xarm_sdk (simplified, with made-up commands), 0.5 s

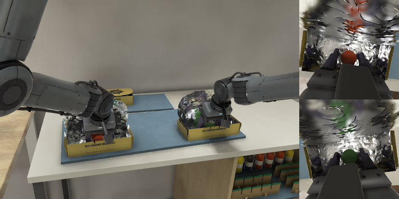R 389 -205 894, 42 0 -91, 0 -100 0, 64. L 389 210 894, 42 0 -91, -1 -100 0, 64. Base. Camera -411 268 1387, 88 -26 -39, -27 -96 2
right.set_servo_cartesian([389.3, -205.2, 893.9, -179.9, -24.9, -0.1])
right.set_gripper_position(579)
left.set_servo_cartesian([389.0, 209.6, 894.0, 180.0, -25.0, -0.3])
left.set_gripper_position(580)
base.move(0.0, 0.0, 0.0)

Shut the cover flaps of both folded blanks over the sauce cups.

right.set_servo_cartesian([388.4, -204.8, 947.9, -180.2, -24.2, 0.0])
left.set_servo_cartesian([389.2, 209.6, 947.1, 179.9, -23.9, 0.2])
base.move(0.0, -0.1, 0.0)
